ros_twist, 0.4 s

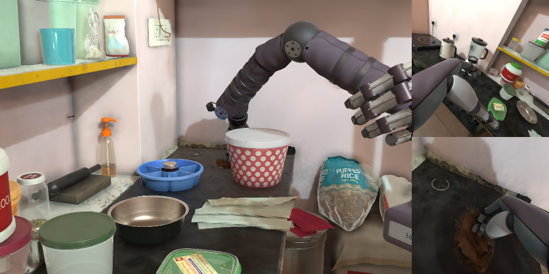R 144 -863 12, 24 -4 -97, -80 -57 -18, 0, tips 16 60 132, 21 38 137, 5 36 135, -11 39 134, -28 45 121. L 564 48 365, 13 -83 -54, -99 -12 -4, 114, tips 15 24 137, 21 -109 141, 4 -109 141, -13 -110 136, -28 -111 118. Camera 995 347 439, -52 -82 -23, -85 53 0

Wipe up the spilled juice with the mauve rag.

right_twist: {linear: {x: -0.002, y: 0.000, z: 0.000}, angular: {x: 0.00, y: 0.00, z: 0.00}}
right_gripper: {position: 0.000}
right_thumb: {thumb_x: 0.000, thumb_y: 0.000, thumb_z: 0.000}
right_index: {index_x: 0.000, index_y: 0.000, index_z: 0.000}
right_middle: {middle_x: 0.000, middle_y: 0.000, middle_z: 0.000}
right_ring: {ring_x: 0.000, ring_y: 0.000, ring_z: 0.000}
right_little: {little_x: 0.000, little_y: 0.000, little_z: 0.000}
left_twist: {linear: {x: 0.000, y: 0.000, z: 0.000}, angular: {x: 0.00, y: 0.00, z: 0.00}}
left_gripper: {position: 0.114}
left_thumb: {thumb_x: 0.000, thumb_y: 0.000, thumb_z: 0.000}
left_index: {index_x: 0.000, index_y: 0.000, index_z: 0.000}
left_middle: {middle_x: 0.000, middle_y: 0.000, middle_z: 0.000}
left_ring: {ring_x: 0.000, ring_y: 0.000, ring_z: 0.000}
left_little: {little_x: 0.000, little_y: 0.000, little_z: 0.000}
